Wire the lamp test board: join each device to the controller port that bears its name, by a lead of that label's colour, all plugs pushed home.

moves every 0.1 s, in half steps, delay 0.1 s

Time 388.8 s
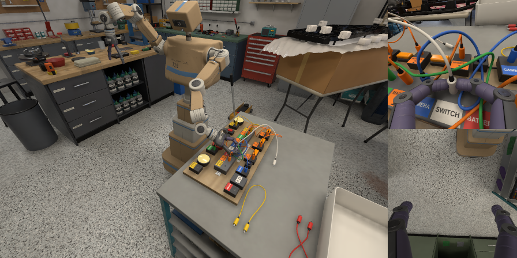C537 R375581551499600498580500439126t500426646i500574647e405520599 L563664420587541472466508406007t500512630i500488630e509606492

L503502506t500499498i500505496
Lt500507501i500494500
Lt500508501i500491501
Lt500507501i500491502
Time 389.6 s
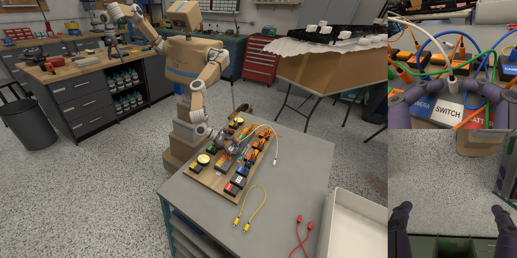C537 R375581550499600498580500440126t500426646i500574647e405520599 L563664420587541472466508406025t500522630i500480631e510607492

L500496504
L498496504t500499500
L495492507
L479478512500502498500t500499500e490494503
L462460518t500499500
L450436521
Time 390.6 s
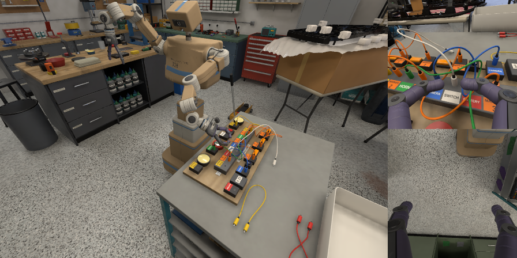C537 R375581550499600498580500440126t500426646i500574647e405520599 L551647424587541471465508407023t500520630i500480631e499601498

L502382504
L504386504
L504390504
L502412504
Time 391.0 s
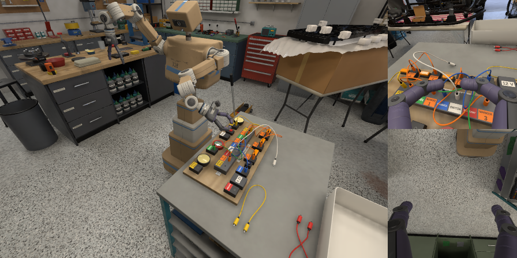C537 R375581550499600498580500440126t500426646i500574647e405520599 L550624424587541471465508407023t500520630i500480631e494592501

L502436504
L502466504
hold
hold
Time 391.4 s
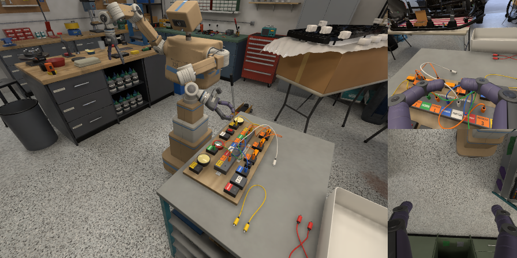C537 R375581551499600498580500440126t500426646i500574647e405520599 L550610425587540472465509407023t500520630i500480631e493585500

hold
hold
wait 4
Le509504487
Le514510480
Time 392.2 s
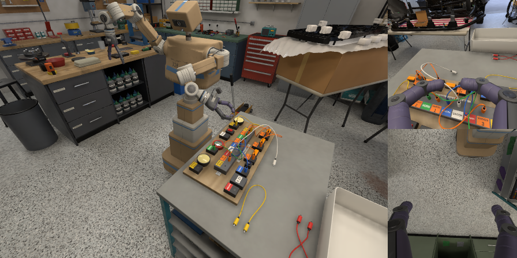C537 R375581550499600498580500440126t500426646i500574647e405520600 L550610425587540472466509407023t500520630i500480631e493586500

Le520516476
L504498504
hold
hold
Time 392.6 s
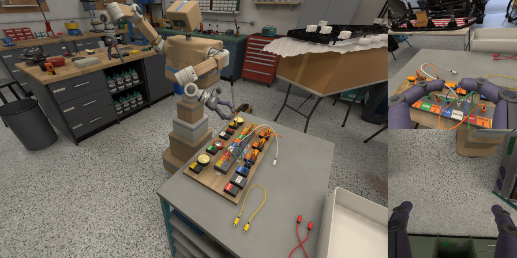C537 R375581550499600498580500440126t500426646i500574647e405520599 L550610424587540472466509407023t500520630i500480631e496589498

hold
B499503500
B495512500
B489525500
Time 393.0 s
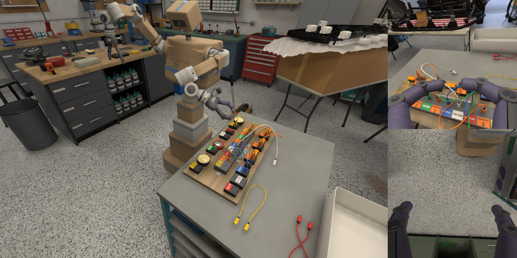C537 R375581550499600498580500440126t500426646i500574647e405520599 L551610424587540472466509406023t500520630i500480631e496589498

B484538501
B481546501
B480547501
B482542501
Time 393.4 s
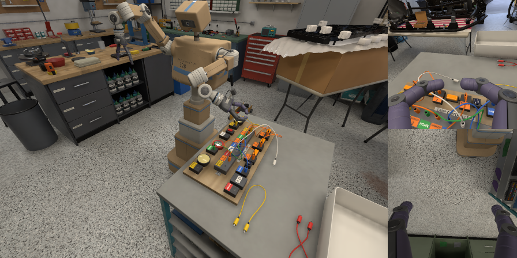C537 R396581545498600498580500440126t500426646i500574647e425519594 L572611419587541472466509406023t500520630i500480631e516589493

B486533501
B492519501
hold
hold
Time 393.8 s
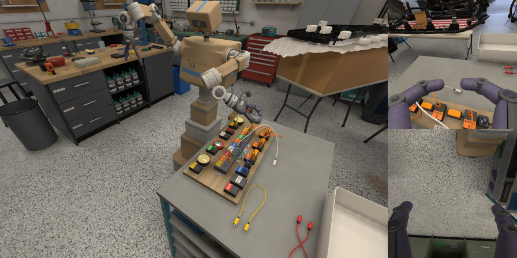C537 R406581542498600498580500440126t500426646i500574647e434520592 L581611417587541472466509406023t500520630i500480631e525589490

hold
hold
hold
hold
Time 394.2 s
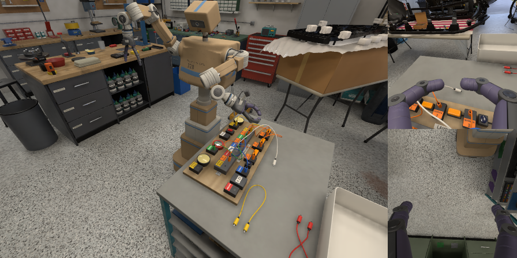C537 R404581542499600498580500440126t500426646i500574647e434520592 L580610417587540472466509406023t500520630i500480631e525589490

hold
hold
L502498504
L510500503502500500500
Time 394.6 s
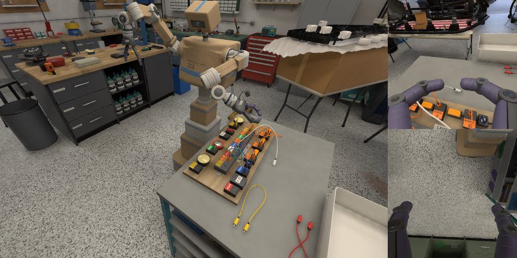C537 R404581542499600498580500440126t500426646i500574647e434520592 L580610417587540472466509406023t500520630i500480631e525589490

L524504502508502499500
L538510498516506498500
L552514497522508498500
L564514493526512497500
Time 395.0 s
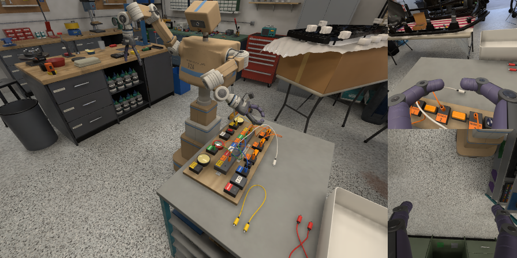C537 R404581542499600498580500440126t500426646i500574647e434520592 L585612417587542473464516408023t500520630i500480631e527591489

L576514492530516495500
L586508491533520493500
L594502490537526488500e550546475
L599490490538532482500e558554476
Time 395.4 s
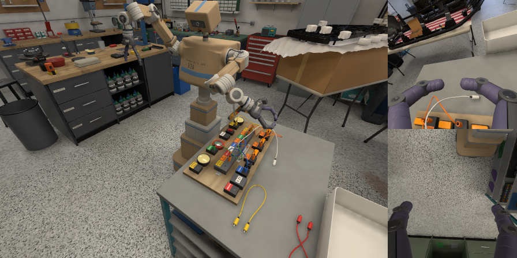C537 R404581542499600498580500440126t500426646i500574647e434520592 L601615414585544473455538419023t500520630i500480631e533597485

L597478488542538476500e562554480
L595462486545544469500e567552483
L585448485546548461500e569550487
L575430484549554451500e576552492
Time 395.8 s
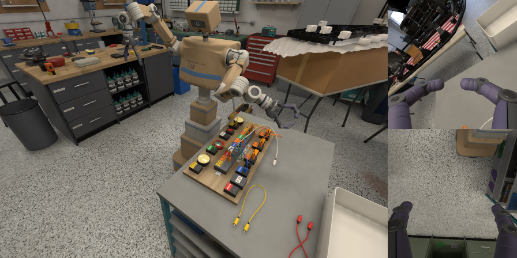C537 R405581542499600498580500440126t500426646i500574647e434520592 L621610411584539462446567449023t500520630i500480631e546608481

L557418484552558438500e582550496
L535408484553560428500e587548501
L511410485556560420500e591546507
L490418485563562405500e612546515
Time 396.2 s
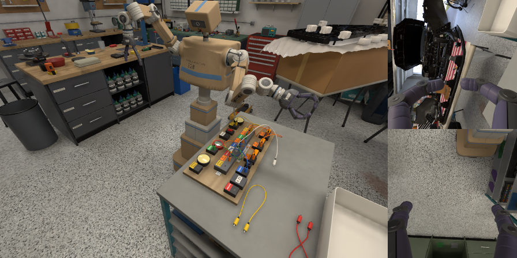C537 R405581542499600498580500440126t500426646i500574647e434520592 L631593406577520440474596499023t500520630i500480631e562618480

L473452487566560403500e629544525
L463494492565554411500e638536536
L459530496563548423500e637520540
L458552502559544432500e627504543
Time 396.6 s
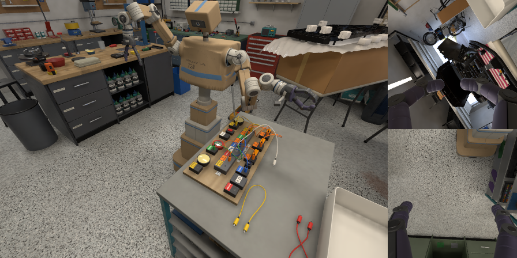C537 R405581542499600498580500440126t500426646i500574647e434520591 L625587403557509418544581540023t500520630i500480631e587626484

L459564510556538442500e610490537
L461568516555534446500e594478531
L466570522553532452500e579472524
L474566525548528459500
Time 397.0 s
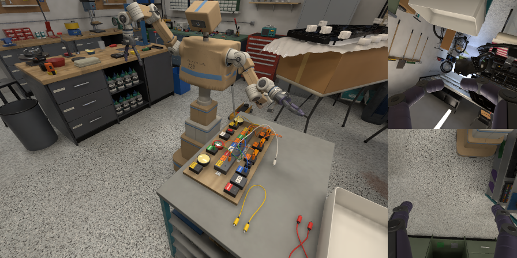C537 R405581542499600498580500440126t500426646i500574647e434520591 L616601404541523412581536547023t500520630i500480631e611625492

L481558526541522466500
L486542524532516475500
R500498504 L490530519522512484500
L493516513513508491500
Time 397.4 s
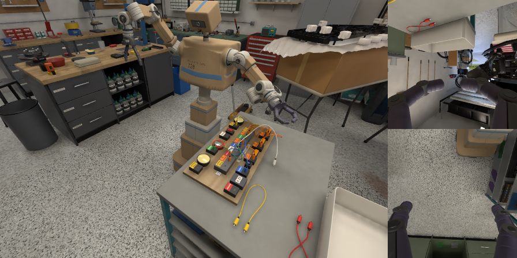C537 R405581542499600498580500440126t500426646i500574647e434520591 L612613408535538414592504539023t500520630i500480631e624618496

hold
hold
hold
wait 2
L498494504
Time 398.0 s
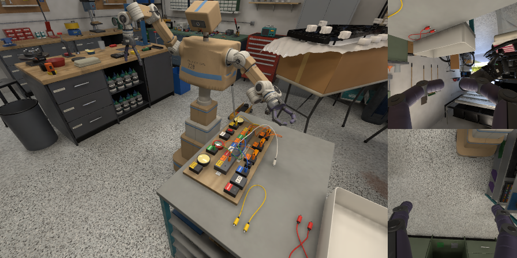C537 R405581542499600498580500440126t500426646i500574647e434520591 L612615409534541415593500537023t500520630i500480631e624618497

hold
L498494504
hold
hold
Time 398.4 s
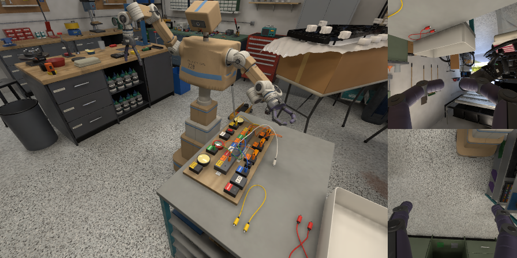C537 R405581542499600498580500440126t500426646i500574647e434520591 L612614409534541415593500537023t500520630i500480631e625617496

L500520504518506496500
L500544504536514494500e442560504
L500562502550520493500e423562498
L502562500554526493500e430536483
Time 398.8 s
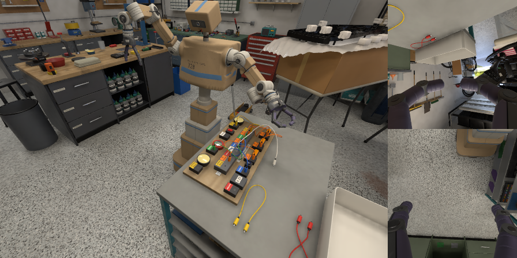C537 R405581542499600498580500440126t500426646i500574647e434520591 L612619409531551419594494532023t500520630i500480631e619623497

L502560500557530492500
L500558500558534496500
L502556500556536498500
L502558500555538502500
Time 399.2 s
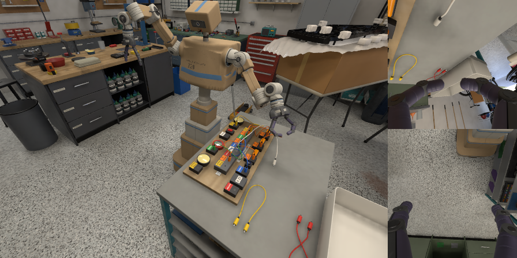C537 R405581542499600498580500440126t500426646i500574647e434520591 L612634409519578440598481507023t500520630i500480631e607627492

L504560500553540505500
L502564500551542507500
L502568500547540509500
L502576500541538510500
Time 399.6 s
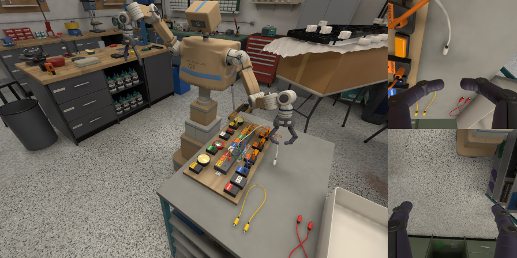C537 R405581542499600498580500440126t500426646i500574647e434520591 L612647409503596471595488472023t500520630i500480631e598621482

L500566502523522506500
L500552504508508501500
L501528506
L500508504
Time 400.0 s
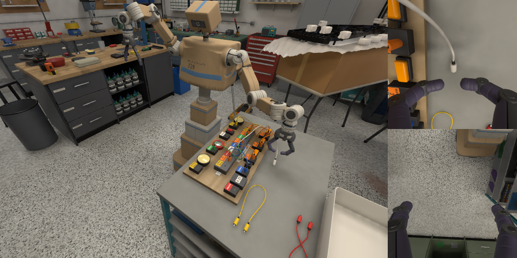C537 R405581542499600498580500440126t500426646i500574647e434520591 L611662409494599491589501454023t500520630i500480631e594615477

hold
hold
hold
hold
L500516502
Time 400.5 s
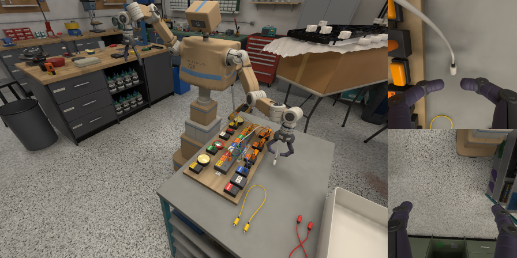C537 R405581542499600498580500440126t500426646i500574647e434520591 L611663409495599491589500454023t500520630i500480631e594615477

L500538500502502498500
L498548498
L500542500502502498500
L500536502e500502502
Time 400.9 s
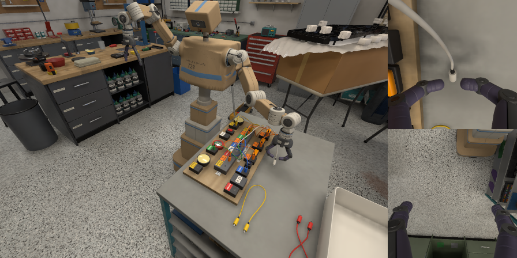C537 R405581542499600498580500440126t500426646i500574647e434520591 L611672408496600492588500453023t500520630i500480631e593615477

L500528504e502504504
L498514504e502502502
hold
L500496504
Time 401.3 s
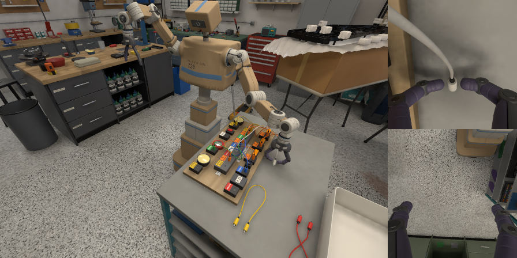C537 R405581542499600498580500440126t500426646i500574647e434520591 L611677408496600493588500453023t500520630i500480631e593616477

L500496504
hold
L498496504
L498498504
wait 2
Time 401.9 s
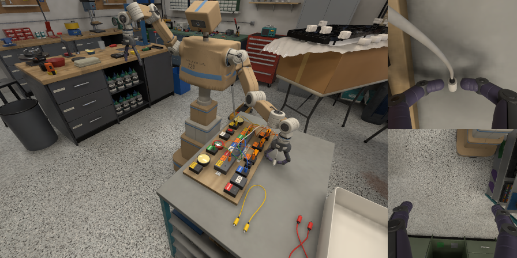C537 R405581542499600498580500440126t500426646i500574647e434520591 L611677408496600492588500453023t500520630i500480631e593616477

hold
Lt500496500i500505500
hold
Lt500496500i500505500
Lt500497500i500505500
Lt500497500i500505500
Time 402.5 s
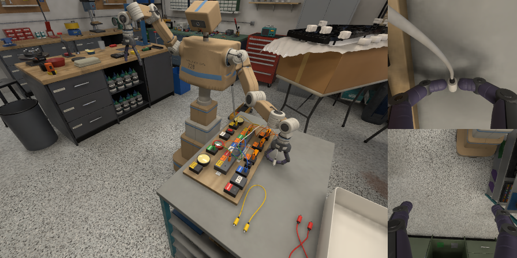C537 R405581542499600498580500440126t500426646i500574647e434520591 L611677408496600492588500453015t500516630i500485631e593616477

Lt500497500i500505500
Lt500498498i500506497
Lt500490493i500517488
Lt500483487i500526478
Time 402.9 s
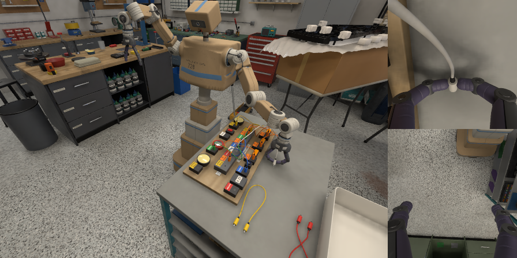C537 R405581542499600498580500440126t500426646i500574647e434520591 L611677408496600492588500453010t500514630i500488631e593616477

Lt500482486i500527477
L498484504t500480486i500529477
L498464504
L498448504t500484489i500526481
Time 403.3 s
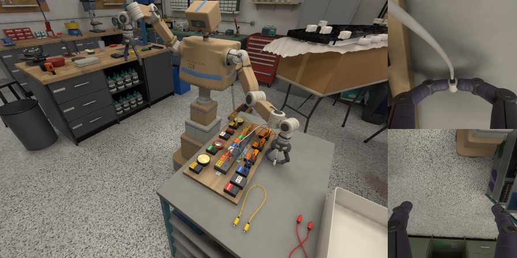C537 R405581542499600498580500440126t500426646i500574647e434520591 L611677408496600492588500453008t500513629i500488630e593616477

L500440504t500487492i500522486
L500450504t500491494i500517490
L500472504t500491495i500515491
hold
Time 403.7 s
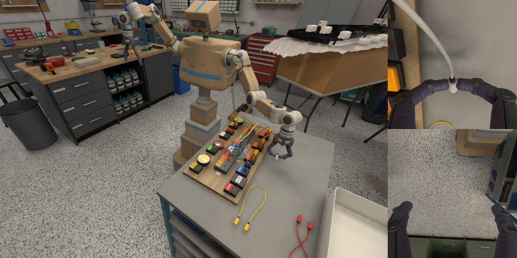C537 R405581542499600498580500440126t500426646i500574647e434520591 L611667408496600492588499453008t500513630i500489630e594615477

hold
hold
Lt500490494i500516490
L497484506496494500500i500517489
